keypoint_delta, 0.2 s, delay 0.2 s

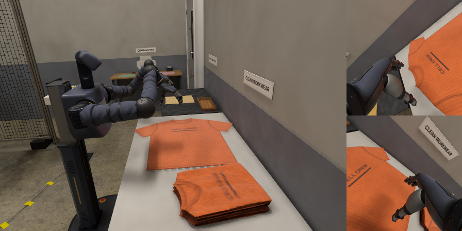R -36 392 1233, 0 100 0, 100 0 5, 96, tips 15 -11 123, 21 105 125, 4 106 125, -13 106 122, -28 104 103. L -85 403 1599, 0 100 0, -100 0 -5, 96, tips 15 11 123, 21 -105 125, 4 -106 125, -13 -106 122, -28 -104 103. Base. Camera 1499, -2 36 93, 100 5 0

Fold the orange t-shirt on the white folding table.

R496525435533500502469500499t500520501i500480501m500479500r500479500l501483507 L499540501532499503467499500t500479501i500520501m500521500r500521500l501517507 B500500500
